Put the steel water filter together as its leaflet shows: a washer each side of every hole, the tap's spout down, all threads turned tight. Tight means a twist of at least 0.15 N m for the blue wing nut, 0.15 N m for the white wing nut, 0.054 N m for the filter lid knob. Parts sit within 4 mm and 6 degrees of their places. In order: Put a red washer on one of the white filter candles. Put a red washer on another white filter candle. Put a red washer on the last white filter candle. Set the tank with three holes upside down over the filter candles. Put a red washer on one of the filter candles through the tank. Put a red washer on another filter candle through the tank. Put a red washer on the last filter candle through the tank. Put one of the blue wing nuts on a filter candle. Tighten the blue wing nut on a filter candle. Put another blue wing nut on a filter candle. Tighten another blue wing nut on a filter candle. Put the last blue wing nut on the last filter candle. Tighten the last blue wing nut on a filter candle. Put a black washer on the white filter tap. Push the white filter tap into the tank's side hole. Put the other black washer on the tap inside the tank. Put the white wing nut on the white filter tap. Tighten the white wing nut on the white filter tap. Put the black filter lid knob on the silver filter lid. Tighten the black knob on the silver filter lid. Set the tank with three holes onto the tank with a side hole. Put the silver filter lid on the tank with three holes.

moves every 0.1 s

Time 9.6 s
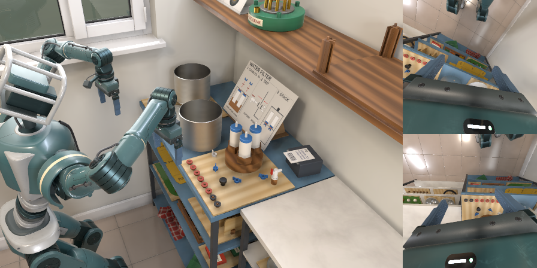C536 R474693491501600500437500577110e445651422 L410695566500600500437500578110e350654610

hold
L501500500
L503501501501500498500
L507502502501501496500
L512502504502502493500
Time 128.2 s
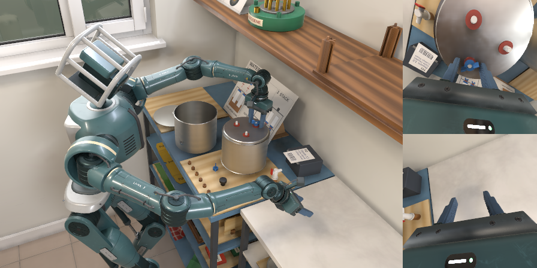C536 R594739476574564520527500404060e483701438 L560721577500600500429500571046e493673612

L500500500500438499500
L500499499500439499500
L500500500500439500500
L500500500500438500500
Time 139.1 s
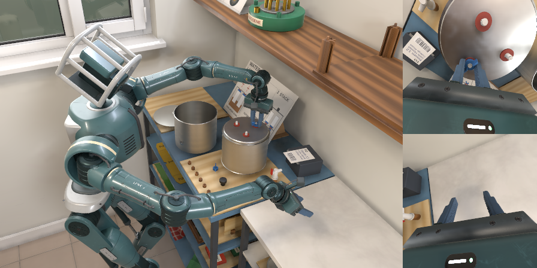C536 R594739476574564520527500404060e483701438 L560722577501600500423500564023e493674612

L500500500500560501500
L499500500500561501500
L499500500500561501500e500500500
L499500500500556501500
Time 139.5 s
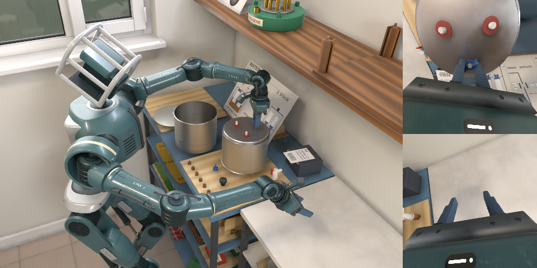C536 R594739476574564520527500404060e483701438 L560722577501600500500500600023e493675613

L500500500500536501500
hold
hold
L499500500501500500500
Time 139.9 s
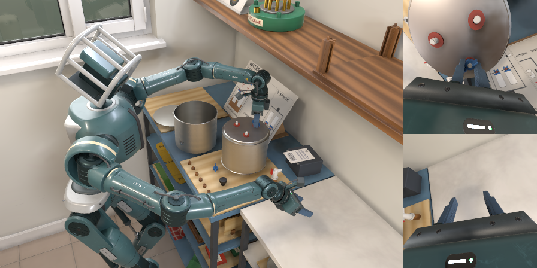C536 R594739476574564520527500404060e483701438 L560722577500600500521500598023e494675612

hold
hold
L500500500500500500523
hold
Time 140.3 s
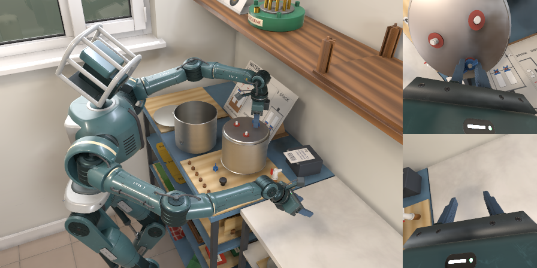C536 R594739476574564520527500404060e483701438 L560722577500600500521500598029e494675612

hold
hold
hold
hold
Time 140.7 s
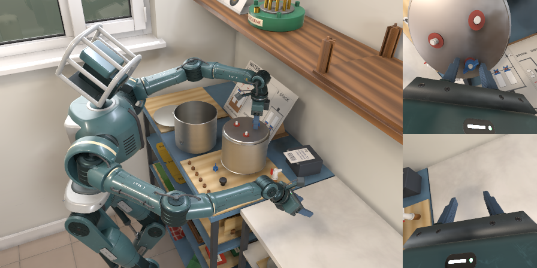C536 R594739476574564520527500404060e483701438 L560722577500600500521500598046e494675612

L500500500500496500500
L500500500500476500500
L500500500500453500500
L500500500500441500500
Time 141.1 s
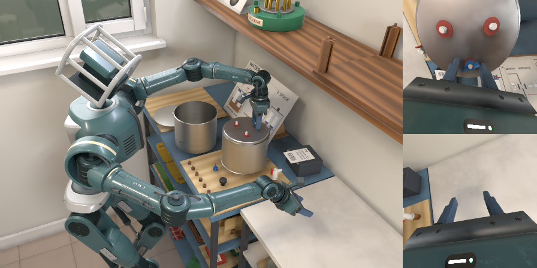C536 R594739476574564520527500404060e483701438 L560722577500600500477500597046e494675612

L500500500500439499500
L500499500500439499500
L500499501500438499500e500494499
L500500500500438499500
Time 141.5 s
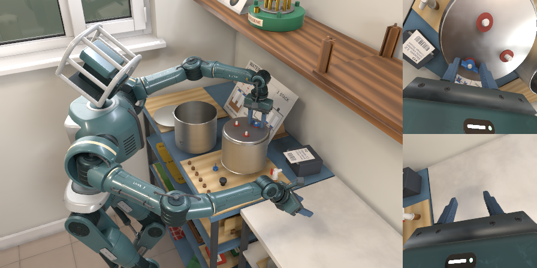C536 R594739476574564520527500404060e483701438 L560722577500600500410500543046e493674612

L500500500500439499500
L500500500500439500500
L500500501500438500500
L500500500500438499500e500494498
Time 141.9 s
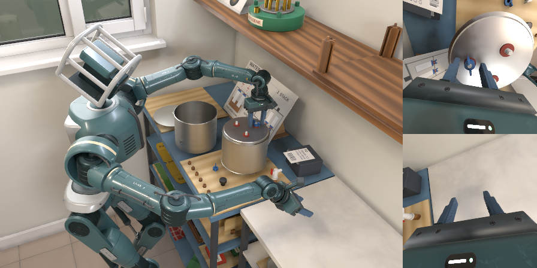C536 R594739476574564520527500404060e483701438 L560722577500600500406500467046e493672611

L500500499500438499500
L500500499500439499500
L500500500500439500500
L500500500500438500500
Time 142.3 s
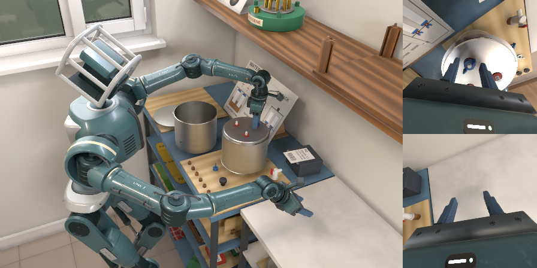C536 R594739476574564520527500404060e483701438 L560722577500600499477499403046e493670611

L500500500501438500500e498493496
L500500500501439499500
L500499500500439499500
L500500500500438499500
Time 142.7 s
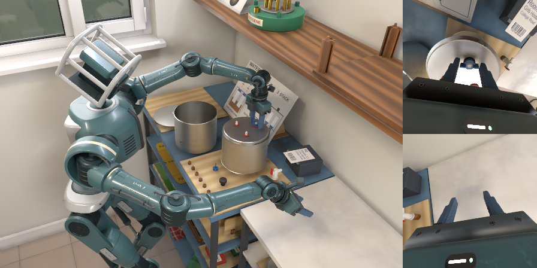C536 R594739476574564520527500404060e483701438 L560722577500600500561500421046e492668610

L500500501500438500500
L500500500500439500500
L500500500500439500500
L500500499501438499500e498492495
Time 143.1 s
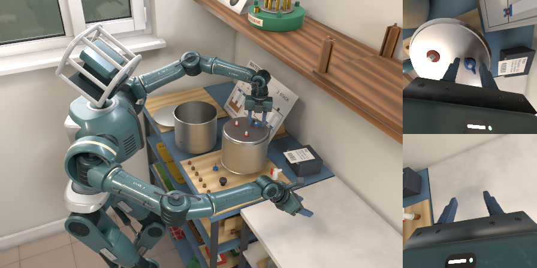C536 R594739476574564520527500404060e483701438 L560722577500600500600500498046e492667609

L500500500501438499500
L499500500500438499500
L500500500500442500467
L500499500500463500500
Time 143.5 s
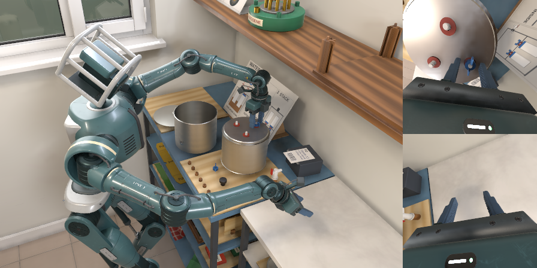C536 R594739476574564520527500404060e483701438 L560722577500600500568500573039e491664607

L500500500500486500500
hold
hold
hold
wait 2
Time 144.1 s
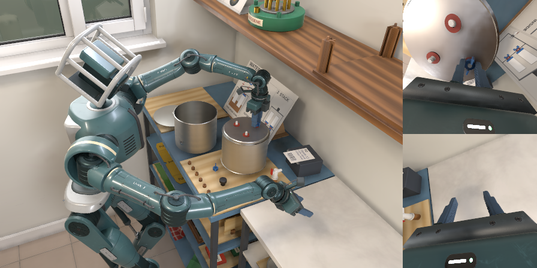C536 R594739476574564520527500404060e483701438 L560722577500600500565500576023e491663607

L500501500500524500500
L500501500500548501500
L500501500500560501500
L500501500500561501500
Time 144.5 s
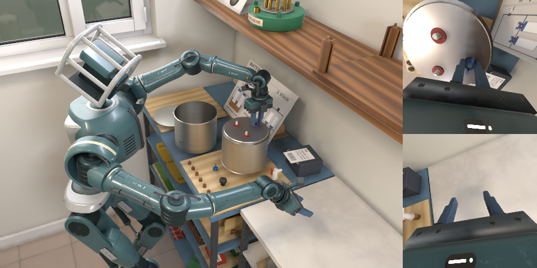C536 R594739476574564520527500404060e483701438 L560722577500600500591500542023e492665608

L499501500500560501500
L499501500500560501500e500503502
L500501500500560501500
L500501500500560501500
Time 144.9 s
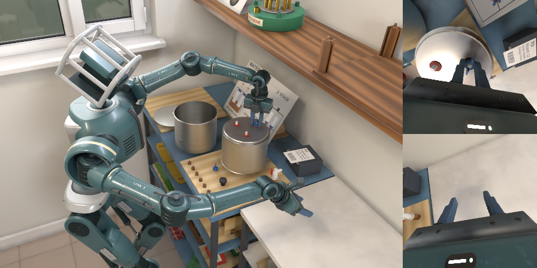C536 R594739476574564520527500404060e483701438 L560722577501600500585500448023e492667609

L500501500500560501500
L500501500500561501500
L500501500500560501500
L500501500500560501500
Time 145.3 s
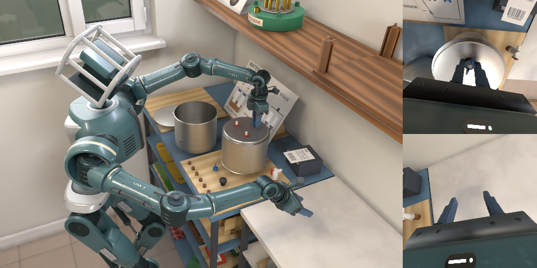C536 R594739476574564520527500404060e483701438 L560722577500600500526500403023e492669611

L500501500500560501500
L500501499500560501500
L500501499500560501500e500501500
L500501499500561501500
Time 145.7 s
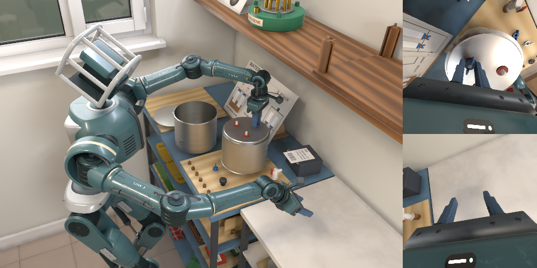C536 R594739476574564520527500404060e483701438 L560722577500600500435500424023e493671611

L500501499500561501500
L500501499499560501500
L500501499499560502500
L499501499500560502500
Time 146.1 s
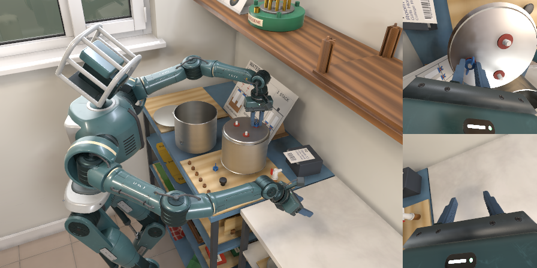C536 R594739476574564520527500404060e483701438 L560722577500600500400500502023e493673612

L499500499500560501500
L499500499500560501500
L499500499499561501500
L500500501500557501500
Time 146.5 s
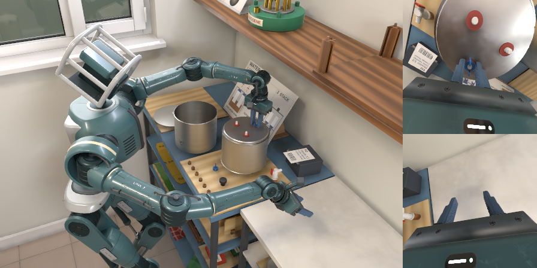C536 R593739476574564520527500404060e482701438 L559722576500600500437500577023e493675612

L501500501500536501500
hold
L500501499500504500500
hold
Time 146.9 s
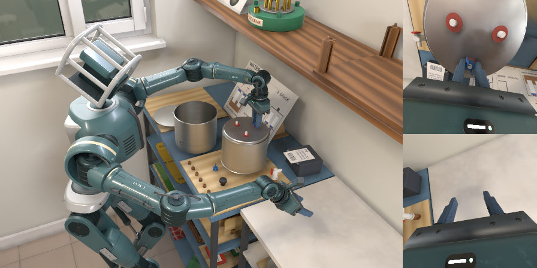C536 R594739476574564520527500404060e483701438 L560722577500600500463500593022e494675612

L500501500500501500500
L500501500500501500518
hold
hold
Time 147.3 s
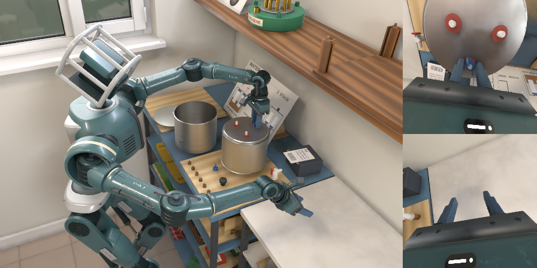C536 R594739476574564520527500404060e483701438 L560722577500600500464500593028e494675612

hold
L500498500
L500493500
L500487497500497500500
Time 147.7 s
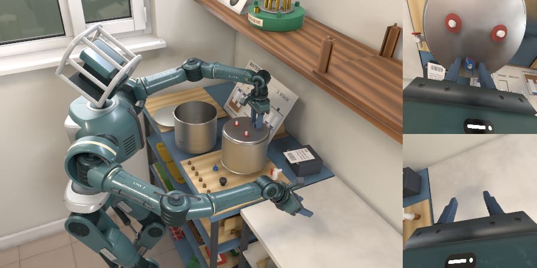C536 R594739476574564520527500404060e483701438 L560721577500600500465500594040e494675612

L498485484500486500500e501489488
L495487469500473500500e502488481
L493493457500463499500
L493499452500458499500
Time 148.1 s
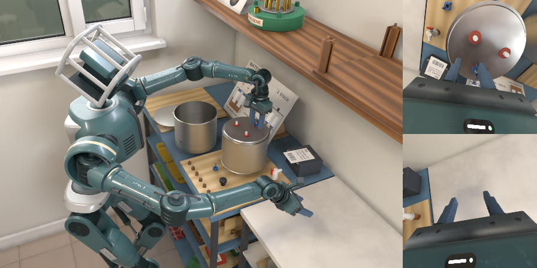C536 R594739476574564520527500404060e483701438 L558716566500600500435500576040e494671605

L492502451500456500500
L492504452500455500500
L492508455500455499500
L493511458500454499503
